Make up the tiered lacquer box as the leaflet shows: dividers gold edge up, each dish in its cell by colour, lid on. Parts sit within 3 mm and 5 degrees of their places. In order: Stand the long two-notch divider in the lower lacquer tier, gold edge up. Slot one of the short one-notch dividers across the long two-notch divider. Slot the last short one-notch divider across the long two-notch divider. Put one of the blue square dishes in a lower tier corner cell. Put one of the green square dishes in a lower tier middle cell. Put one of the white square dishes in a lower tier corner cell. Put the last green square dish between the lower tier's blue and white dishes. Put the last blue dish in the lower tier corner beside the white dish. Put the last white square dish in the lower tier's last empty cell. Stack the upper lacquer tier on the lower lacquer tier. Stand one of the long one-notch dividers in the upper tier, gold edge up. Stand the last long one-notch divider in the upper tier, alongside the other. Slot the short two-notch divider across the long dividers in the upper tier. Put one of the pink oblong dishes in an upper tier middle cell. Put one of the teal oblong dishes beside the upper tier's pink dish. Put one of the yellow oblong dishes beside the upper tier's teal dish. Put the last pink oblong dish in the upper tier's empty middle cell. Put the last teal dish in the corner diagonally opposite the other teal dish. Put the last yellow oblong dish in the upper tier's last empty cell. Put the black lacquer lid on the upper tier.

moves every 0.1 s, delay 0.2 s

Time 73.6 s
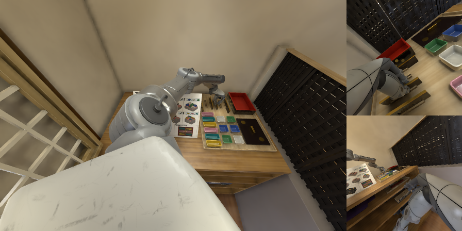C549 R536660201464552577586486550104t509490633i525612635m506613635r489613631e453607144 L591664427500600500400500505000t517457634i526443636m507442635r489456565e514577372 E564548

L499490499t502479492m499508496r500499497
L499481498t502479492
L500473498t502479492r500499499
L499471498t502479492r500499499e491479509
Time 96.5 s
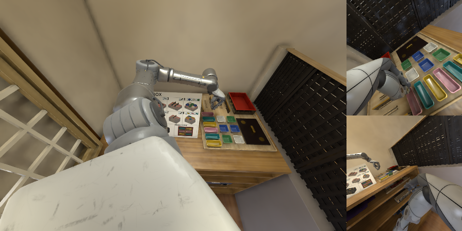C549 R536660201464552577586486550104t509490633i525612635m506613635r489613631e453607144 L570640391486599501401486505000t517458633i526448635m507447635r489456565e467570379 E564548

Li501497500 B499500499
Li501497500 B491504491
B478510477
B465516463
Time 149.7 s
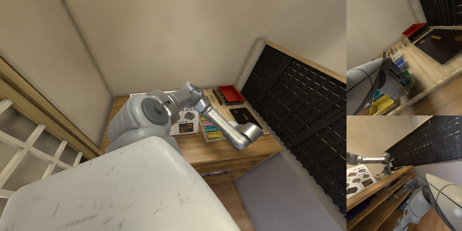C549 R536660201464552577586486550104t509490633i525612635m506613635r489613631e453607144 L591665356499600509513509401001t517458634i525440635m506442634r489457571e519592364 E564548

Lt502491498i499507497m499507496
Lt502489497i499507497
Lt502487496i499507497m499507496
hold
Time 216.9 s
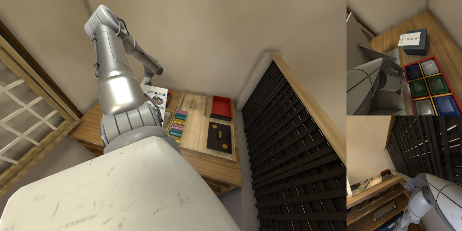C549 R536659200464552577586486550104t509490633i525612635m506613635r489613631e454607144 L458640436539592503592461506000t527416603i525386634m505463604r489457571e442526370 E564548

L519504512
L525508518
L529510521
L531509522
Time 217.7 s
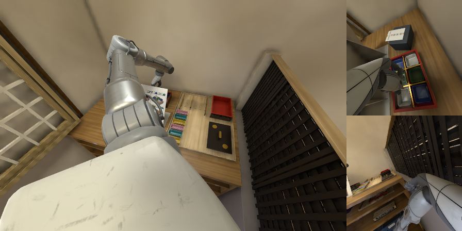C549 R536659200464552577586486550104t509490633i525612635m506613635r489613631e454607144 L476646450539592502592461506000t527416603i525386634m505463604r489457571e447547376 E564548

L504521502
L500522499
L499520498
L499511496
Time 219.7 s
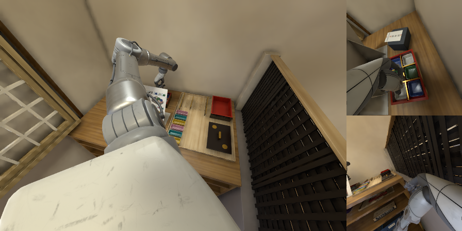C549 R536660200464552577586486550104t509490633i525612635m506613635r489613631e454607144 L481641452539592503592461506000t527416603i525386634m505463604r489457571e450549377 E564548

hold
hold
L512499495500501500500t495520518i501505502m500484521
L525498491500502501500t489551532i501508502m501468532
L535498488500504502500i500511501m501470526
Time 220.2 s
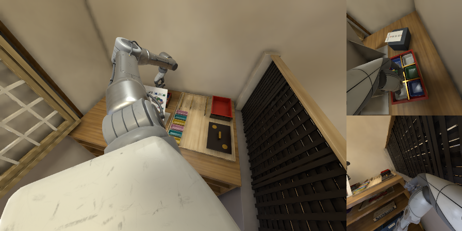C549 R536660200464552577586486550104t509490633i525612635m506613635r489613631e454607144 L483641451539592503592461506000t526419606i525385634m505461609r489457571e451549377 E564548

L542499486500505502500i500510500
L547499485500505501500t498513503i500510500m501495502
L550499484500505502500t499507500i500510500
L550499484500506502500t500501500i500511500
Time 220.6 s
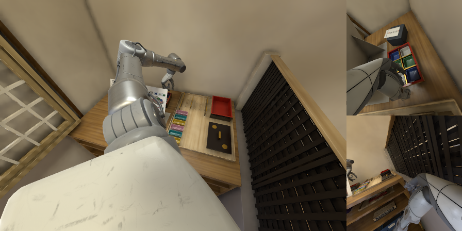C549 R536660200464552577586486550104t509490633i525612635m506613635r489613631e454607144 L500641446537593500593463499035t516466635i526400636m506431635r489457571e456552379 E564548

L550499483500506502500i500510500
L550499483500506502500i500510500
L551499483500506502500i500511500
L551499483500507502500i500511500e535513503
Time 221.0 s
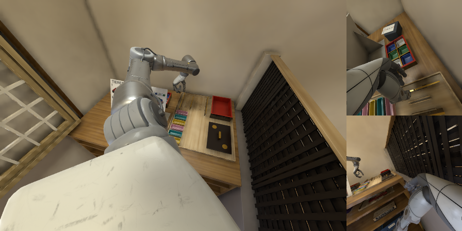C549 R536660200464552577586486550104t509490633i525612635m506613635r489613631e454607144 L522640439533594497594467491030t516468635i526413636m507431635r489457571e466559380 E564548

L550499484501507502500i500511500
L550499483501506502500i500511500
L550499483501506502500i500506500
L550499483501506502500i500504500
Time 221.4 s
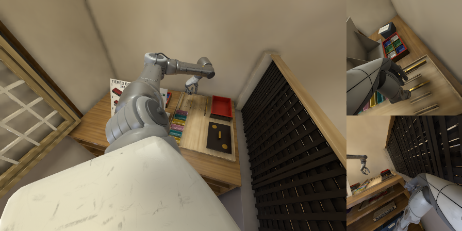C549 R536660201464552577586486550104t509490633i525612635m506613635r489613631e453607144 L544640432529596494594470482023t516468635i526427636m507431635r489457571e482565381 E564548

L550501483501506502500
L548503483501505502500
L544504484501505501500
L536509487501504501500
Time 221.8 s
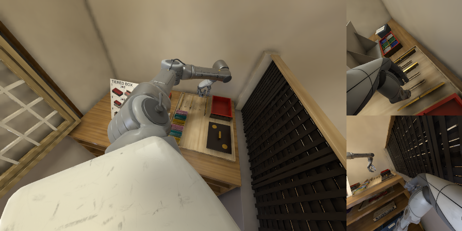C549 R536660201464552577586486550104t509490633i525612635m506613635r489613631e453607144 L566641425525597492593474473020t516467635i526431636m507431635r489457571e501571378 E564548

L526515490501504501500
L514519494
L504519498501501500500
L499512499
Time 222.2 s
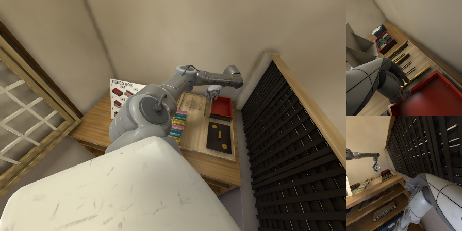C549 R535660201464552577586486550104t509490633i525612635m506613635r489613631e453607144 L577648421523597491592476468020t516467635i526431636m507431635r489457571e514575373 E564548

hold
hold
hold
hold
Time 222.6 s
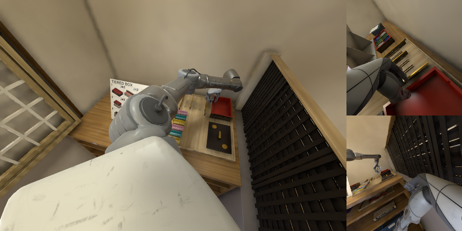C549 R536660201464552577586486550104t509490633i525612635m506613635r489613631e453607144 L578651421523597492591476467020t516467635i526431636m507431635r489457571e515577372 E564548

hold
L499499499
L498499499
hold
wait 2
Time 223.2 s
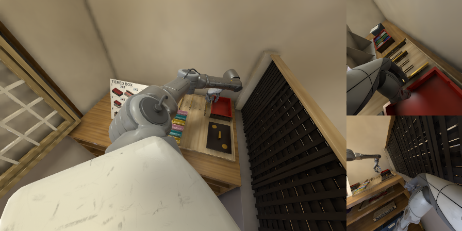C549 R536660201464552577586486550104t509490633i525612635m506613635r489613631e453607144 L577651421523597492591476467020t516467635i526431636m507431635r489457571e515577372 E564548

L500509498500501500500e504502497
L500519497e507507495
L500521497
L499517499
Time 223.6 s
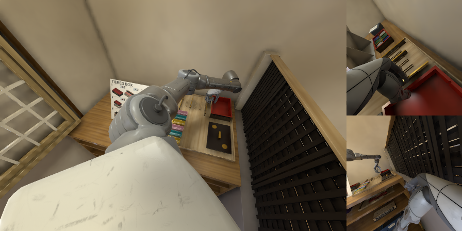C549 R536660201464552577586486550104t509490633i525612635m506613635r489613631e453607144 L578656420523597491591476467020t516467635i526431636m507431635r489457571e516579371 E564548

L499508499
hold
hold
L500500498
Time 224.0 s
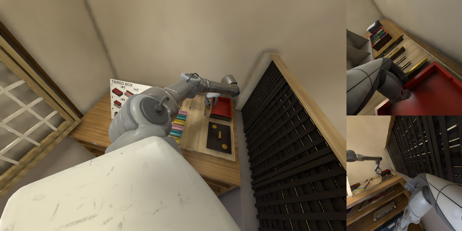C549 R536660201464552577586486550104t509490633i525612635m506613635r489613631e453607144 L577660421523597492591476467020t516467635i526431636m507432635r489457571e517581369 E564548

Lt501492500i499506500m499500500
Lt503484498i499512497m500508501
Li499513497m499512496
Lt502488497i498512496
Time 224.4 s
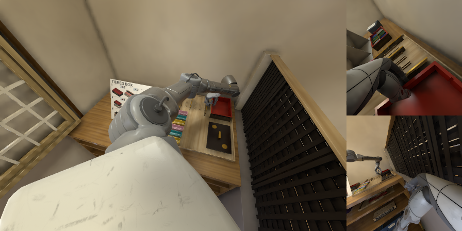C549 R536660201464552577586486550104t509490633i525612635m506613635r489613631e453607144 L577660420522597492591476467010t517461635i525437635m507434635r489457571e518581369 E564548

Lt503482494i497514494m499507495
Lt505475490i497515493m500507496
Lt506471487i498515493m500508496
Lt507467485
Lt507466484
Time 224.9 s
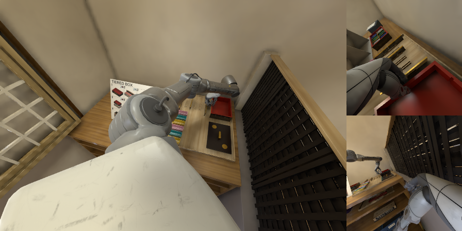C549 R536660201464552577586486550104t509490633i525612635m506613635r489613631e453607144 L577661420523597492591476467002t517459635i525440634m507440633r489457571e517581369 E564548

Lt507465482i498515493
hold
hold
L499492499
L499485499
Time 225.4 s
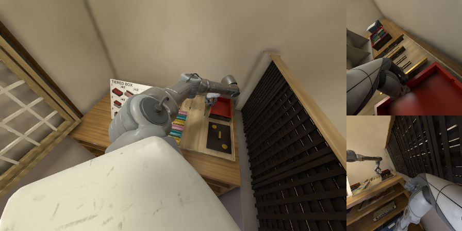C549 R536660201464552577586486550104t509490633i525612635m506613635r489613631e453607144 L577661420522597492591476467002t517457634i528439634m507439633r489457571e518581369 E564548

L499478499
L499475499
L500482499
L500492499
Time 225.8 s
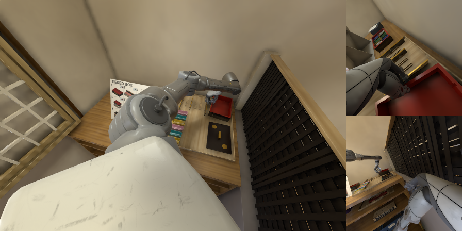C549 R536660200464552577586486550104t509490633i525612635m506613635r489613631e453607144 L577655420522597492591476467003t517457634i528440634m507438634r489457571e515579370 E564548

hold
hold
L493487501499504499500
L484477505499508498500
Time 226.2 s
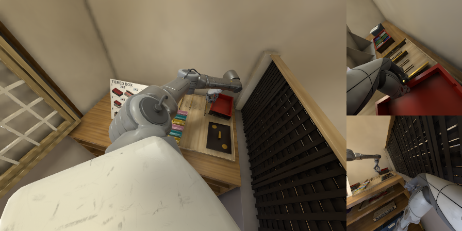C549 R536660201464552577586486550104t509490633i525612635m506613635r489613631e453607144 L577652420522597492591477467003t517457634i528440634m507438634r489457571e515577371 E564548

L471477511499511498500
L460483515499513499500e457483515
L454488519499516499500e454481514
L451492520499518499500
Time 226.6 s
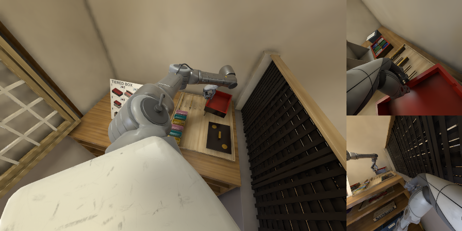C549 R535660201464552577586486550104t509490633i525612635m506613635r489613631e453607144 L566644425521597488585475453003t517457634i528440634m507438634r489457571e500571378 E564548

L450495520499518499500
L450496520499518499500
L450497519499519499500
L451498519499519499500
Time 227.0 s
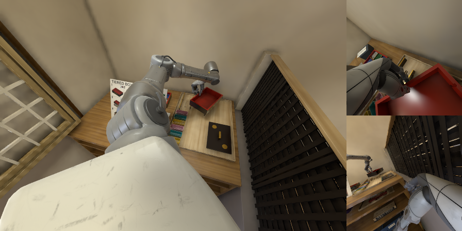C549 R536660200464552577586486550104t509490633i525612635m506613635r489613631e453607144 L545643434517597481569475432003t517457634i528440634m507438634r489457571e479564381 E564548

L452498519499518499500
L452497519499518499500
L453497519499519499500
L452497519499519499500
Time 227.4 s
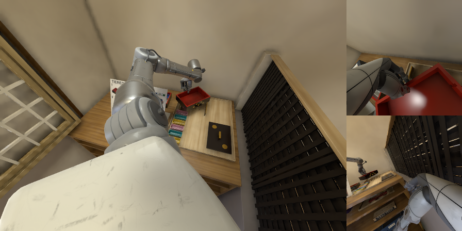C549 R536660200464552577586486550104t509490633i525612635m506613635r489613631e454607144 L524643443511596476546473415003t517457634i528440634m507438634r489457571e464556380 E564548

L451498519499518500500e480482495
L451498519499518500500
L451497519499518500500
L451498519499518500500
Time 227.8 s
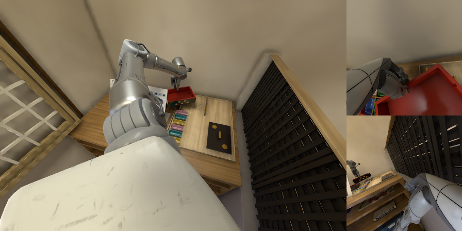C549 R536660200464552577586486550104t509490633i525612635m506613635r489613631e454607144 L503644452504596472520472406003t517457634i528440634m507438634r489457571e455550378 E564548

L452498519500517500500
L454499518500516500500
L459499515500514500500
L466501512499511501500
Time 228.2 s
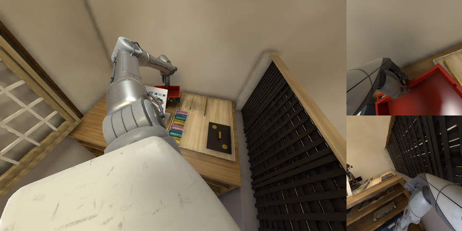C549 R536660200464552577586486550104t509490633i525612635m506613635r489613631e454607144 L484644460498596471498471404003t517457634i528440634m507438634r489457571e451549377 E564548

L476505509499508501500
L484508505500505501500
L492505501500503501500
hold
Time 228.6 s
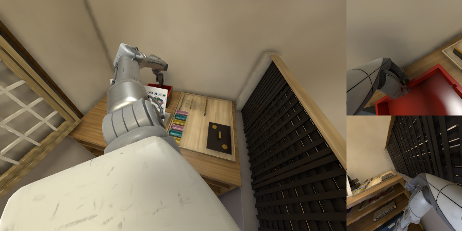C549 R536660200464552577586486550104t509490633i525612635m506613635r489613631e454607144 L470647466493596472483471406003t517457634i528440634m507438634r489457571e451556377 E564548

Lt502492497i495512495
Lt503487495i495513495
Lt504482493i495514494
Lt505473490i496514493
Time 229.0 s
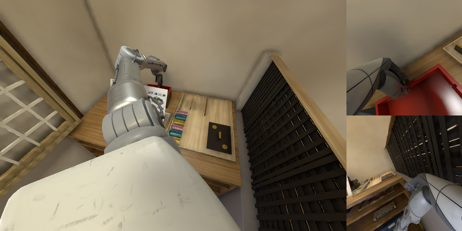C549 R536660200464552577586486550104t509490633i525612635m506613635r489613631e454607144 L469648466492596472481471406005t517461635i526442634m507440633r489457571e451557377 E564548

L501497498t506470488i496514493
Lt506469487
hold
hold
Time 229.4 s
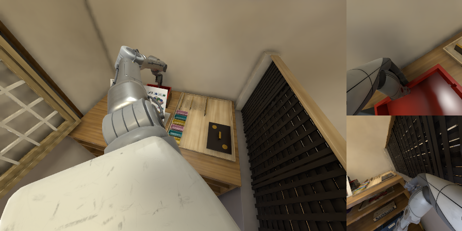C549 R536660200464552577586486550104t509490633i525612635m506613635r489613631e454607144 L470648466492596472481471406003t517460635i521442633m507440633r489457571e451556377 E564548

L500498500496501500500
L501501500493502500500
L502504498
L501505498498500500500
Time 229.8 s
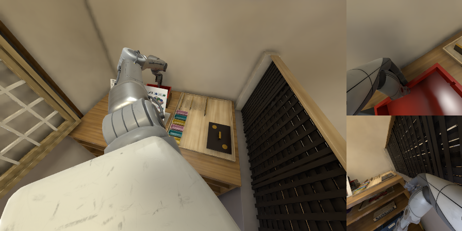C549 R536660200464552577586486550104t509490633i525612635m506613635r489613631e454607144 L470648467492594468480467408003t517460635i521441633m507440633r489457571e456561378 E564548

L500504497499500500500
L500504497
hold
hold
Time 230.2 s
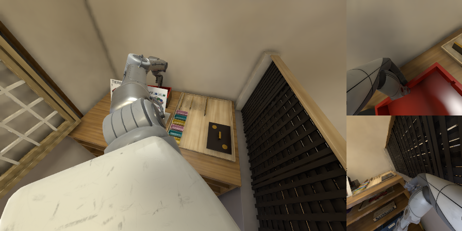C549 R536660200464552577586486550104t509490633i525612635m506613635r489613631e454607144 L470651466492594466479466408003t517460635i521441633m507441633r489457571e458565378 E564548

hold
L500496498
L500492498
L500488498
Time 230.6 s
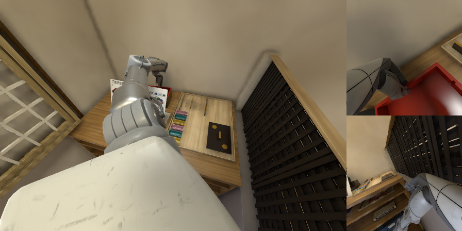C549 R536660200464552577586486550104t509490633i525612635m506613635r489613631e454607144 L470651466492594466480465408003t517460635i521441633m507440633r489457571e458565378 E564548

L500486498
L500489497
hold
hold
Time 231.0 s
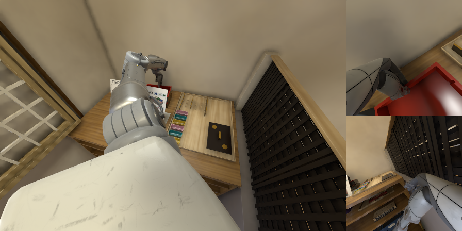C549 R536660200464552577586486550104t509490633i525612635m506613635r489613631e454607144 L470647466492594467480466408003t517460635i521441633m506440633r489457571e457562378 E564548

hold
L501498498500503500500
L501500498501505500500
L500503498500504500500
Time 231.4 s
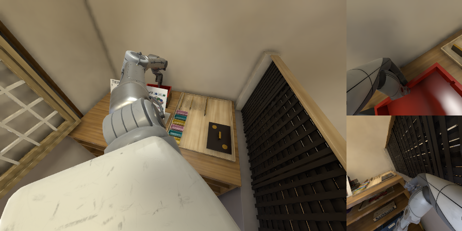C549 R536660200464552577586486550104t509490633i525612635m506613635r489613631e454607143 L470647466492594467478466409003t517460635i521441633m506440633r489457571e456561378 E564548

L500505498
L501506497
L500505497
L500502498
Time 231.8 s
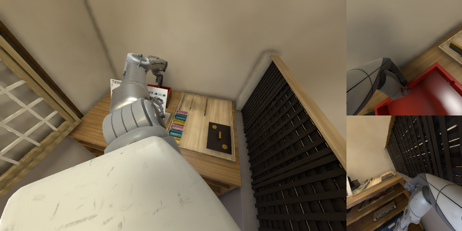C549 R536660200464552577586486550104t509490633i525612635m506613635r489613631e454607144 L470651466491594468475466409003t517460635i521441633m506440633r489457571e457564378 E564548

hold
hold
L500498497
hold
